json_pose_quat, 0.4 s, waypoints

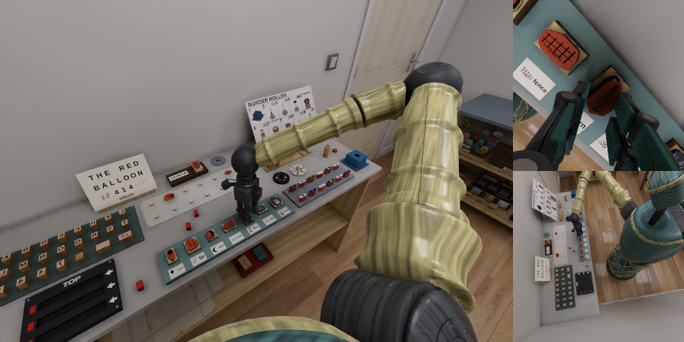R 529 -360 58, 0 0 -100, 40 -91 -1, 30. Base. Head -40 40. Camera 115 -55 683, 59 -49 -64, -64 -77 0
{"arm": {"position": [0.529, -0.360, 0.058], "rotation": [0.002, -0.978, -0.206, 0.002], "gripper": 0.030}, "base": [0.000, 0.000, 0.000], "head": [-0.696, 0.701]}

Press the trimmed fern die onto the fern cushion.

{"arm": {"position": [0.529, -0.360, 0.046], "rotation": [0.001, -0.980, -0.199, 0.000], "gripper": 0.028}}
